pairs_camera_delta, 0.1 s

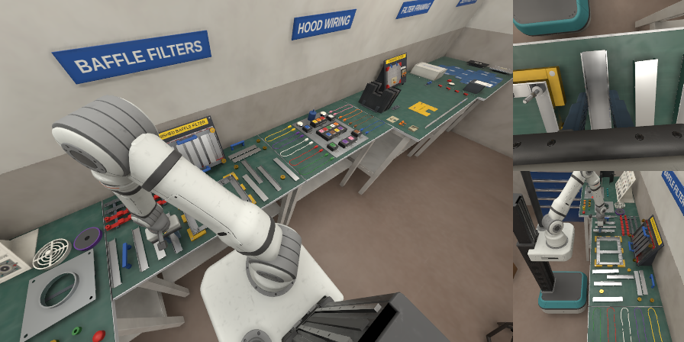R -349 281 722, 1 65 76, -83 43 -35, 29. Base. Camera 769, 0 -64 -77

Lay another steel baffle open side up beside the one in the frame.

position x=+18 y=-35 z=-13 grip=-5 | base forward=+0 left=+0 turn_left=+0.0
